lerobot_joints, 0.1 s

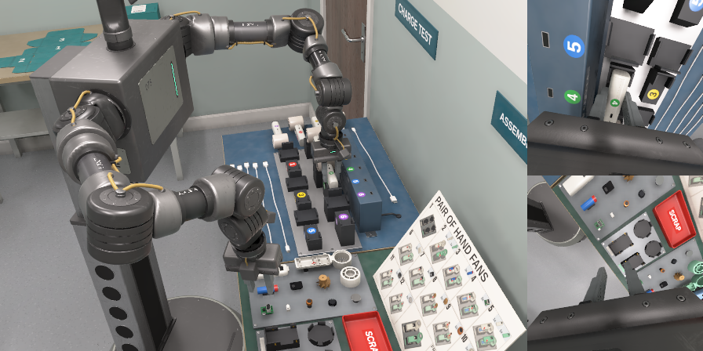R joints 103 56 -115 121 -67 -1 -116, 443 -336 203, 6 12 -99, 100 -1 6, 32. L joints 85 30 -113 95 -65 -6 -95, 511 241 84, 0 0 -100, -94 -35 0, 26. Torso joints 813. Base. Camera 717 -1147 1105, -24 78 -58, 97 24 -8
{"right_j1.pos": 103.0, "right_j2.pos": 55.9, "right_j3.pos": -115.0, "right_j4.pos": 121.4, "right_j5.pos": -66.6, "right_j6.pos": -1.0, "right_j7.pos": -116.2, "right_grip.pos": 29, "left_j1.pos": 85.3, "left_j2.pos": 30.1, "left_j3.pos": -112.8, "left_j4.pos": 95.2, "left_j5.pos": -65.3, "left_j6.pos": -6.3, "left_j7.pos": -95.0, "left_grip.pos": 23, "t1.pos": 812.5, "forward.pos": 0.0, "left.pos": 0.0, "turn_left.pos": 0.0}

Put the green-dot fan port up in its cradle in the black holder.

{"right_j1.pos": 103.0, "right_j2.pos": 55.9, "right_j3.pos": -115.0, "right_j4.pos": 121.3, "right_j5.pos": -66.6, "right_j6.pos": -1.0, "right_j7.pos": -116.2, "right_grip.pos": 29, "left_j1.pos": 85.1, "left_j2.pos": 30.0, "left_j3.pos": -112.9, "left_j4.pos": 94.9, "left_j5.pos": -65.3, "left_j6.pos": -6.3, "left_j7.pos": -95.1, "left_grip.pos": 38, "t1.pos": 812.4, "forward.pos": 0.1, "left.pos": 0.0, "turn_left.pos": 0.0}
